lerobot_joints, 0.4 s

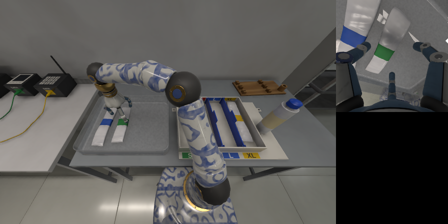R joints -23 37 46 76 -29 79 159, 395 400 83, 4 -3 -100, 0 -100 3, 104, tips 0 -60 147, 52 30 147, -52 30 147. Torso joints 463. Base. Head 0 52. Camera 16 151 569, 62 0 -78, 0 -100 0
{"j1.pos": -23.1, "j2.pos": 36.5, "j3.pos": 46.3, "j4.pos": 75.7, "j5.pos": -28.8, "j6.pos": 79.0, "j7.pos": 159.2, "grip.pos": 73, "thumb_x.pos": 0.0, "thumb_y.pos": -60.2, "thumb_z.pos": 146.9, "index_x.pos": 51.7, "index_y.pos": 29.8, "index_z.pos": 146.5, "middle_x.pos": -52.0, "middle_y.pos": 30.2, "middle_z.pos": 146.6, "t1.pos": 462.8, "forward.pos": 0.0, "left.pos": 0.0, "turn_left.pos": 0.0, "pan.pos": 0.0, "tilt.pos": 51.6}

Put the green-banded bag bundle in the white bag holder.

{"j1.pos": -23.0, "j2.pos": 36.7, "j3.pos": 46.0, "j4.pos": 77.8, "j5.pos": -29.0, "j6.pos": 76.8, "j7.pos": 159.4, "grip.pos": 66, "thumb_x.pos": 0.0, "thumb_y.pos": -54.2, "thumb_z.pos": 146.9, "index_x.pos": 45.7, "index_y.pos": 25.8, "index_z.pos": 147.5, "middle_x.pos": -46.0, "middle_y.pos": 26.2, "middle_z.pos": 147.6, "t1.pos": 462.8, "forward.pos": 0.0, "left.pos": -0.1, "turn_left.pos": 0.0, "pan.pos": -0.1, "tilt.pos": 51.5}
